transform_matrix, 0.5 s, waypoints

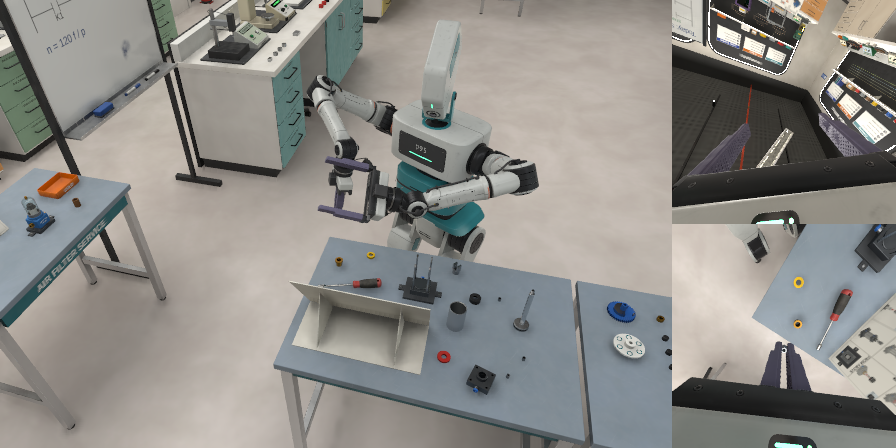R 448 -123 228, 11 -8 -99, 57 82 0, 9. L 678 77 572, 70 -64 33, 70 50 -52, 128. Base. Camera 1392 861 1348, -52 -55 -65, -71 71 -3
right matrix: -0.814 0.569 0.114 0.448 0.564 0.822 -0.079 -0.123 -0.139 -0.001 -0.990 0.228; gripper: 0.009
left matrix: -0.165 0.698 0.697 0.678 -0.590 0.496 -0.637 0.077 -0.791 -0.516 0.330 0.572; gripper: 0.128
base: 0.000 0.000 0.000

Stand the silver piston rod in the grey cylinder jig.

right matrix: -0.814 0.569 0.114 0.448 0.564 0.822 -0.080 -0.124 -0.139 -0.001 -0.990 0.228; gripper: 0.000
left matrix: 0.145 0.848 0.510 0.630 -0.227 0.530 -0.817 0.032 -0.963 0.002 0.269 0.557
